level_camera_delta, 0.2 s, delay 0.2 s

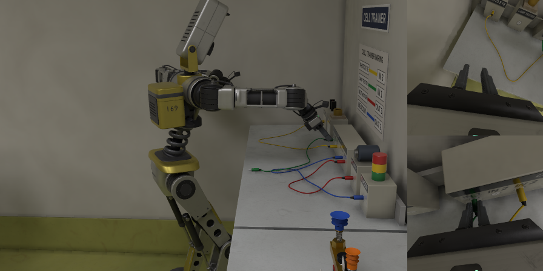R 522 545 1801, 61 79 -9, -15 0 -99, 12. L 197 447 2167, 72 69 2, 2 0 -100, 28. Base. Camera 600, -1 27 96, 100 5 0

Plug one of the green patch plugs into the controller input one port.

R506499499500500498488 L501500500500500500500 B500500500
